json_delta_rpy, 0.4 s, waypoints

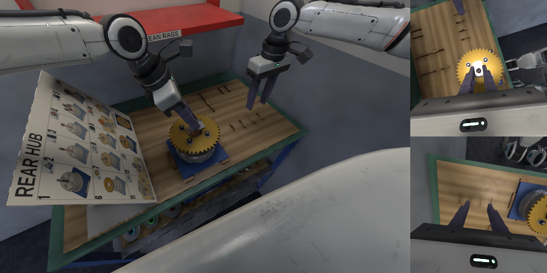R 463 -379 144, 0 0 -100, -8 100 0, 54. L 442 -126 171, -3 -41 -91, -100 8 0, 23. Base. Head -24 52. Camera 139 -30 500, 57 -25 -79, -40 -92 0

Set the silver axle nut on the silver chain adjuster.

{"right": {"position": {"x": 0.0, "y": 0.1, "z": 0.0}}, "left": {"position": {"x": 0.0, "y": 0.0, "z": -1.0}, "rotation": {"roll": 0.2, "pitch": -0.1, "yaw": 0.0}, "grip": 0.32}, "base": {"forward": -0.1, "left": 0.0, "turn_left": 0.0}, "head": {"pan": 0.1, "tilt": 0.0}}
